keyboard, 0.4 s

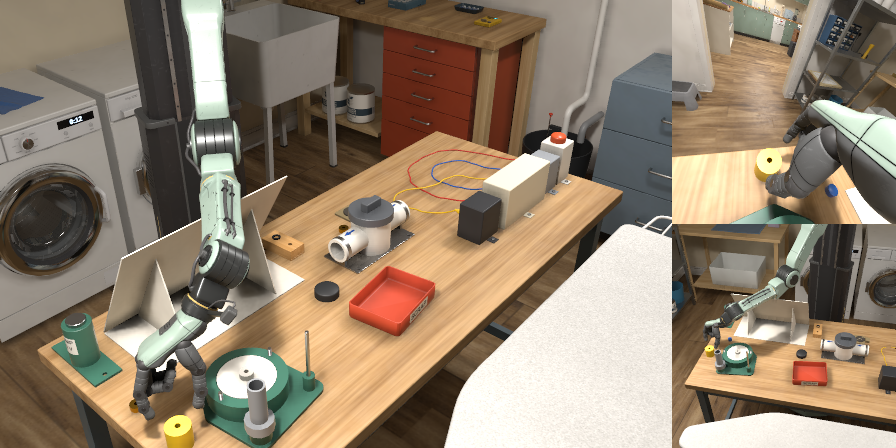R -294 891 844, 9 95 -30, -96 0 -28, 41, tips 19 15 149, 19 98 150, 8 52 90, -13 49 80. Base. Camera 1819, -1 53 85, 100 1 0

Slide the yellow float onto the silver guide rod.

> d4 f24 s8 x1
